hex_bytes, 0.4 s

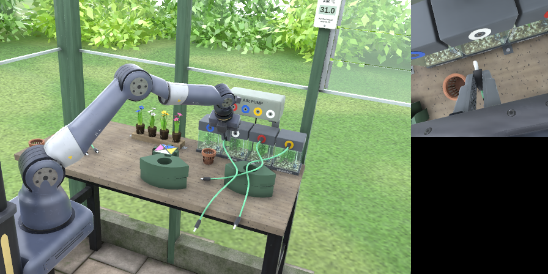R 126 616 1395, 16 89 43, 93 0 -36, 12. Base. Camera 746, 3 41 91, 100 -7 0

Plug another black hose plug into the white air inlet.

8BC88D8357F08157F8FF8800800800
